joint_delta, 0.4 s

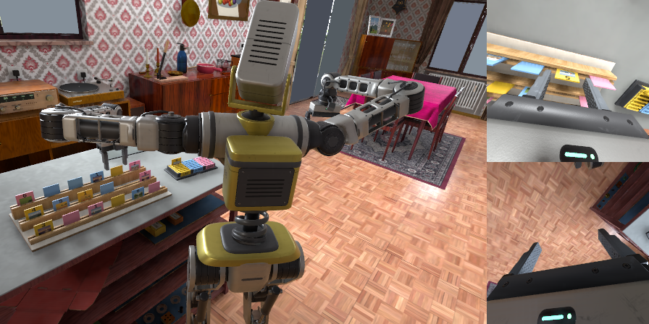R joints -11 115 19 116 -65 86 -149, 350 -356 270, 0 0 -100, 0 100 0, 110. L joints 82 80 -92 99 87 -80 -124, 394 437 97, 0 0 -100, 60 -80 0, 62. Torso joints 415. Base. Camera -728 207 684, 87 -21 -44, -19 -98 10

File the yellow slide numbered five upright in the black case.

L478491491490488530502500 B500500500
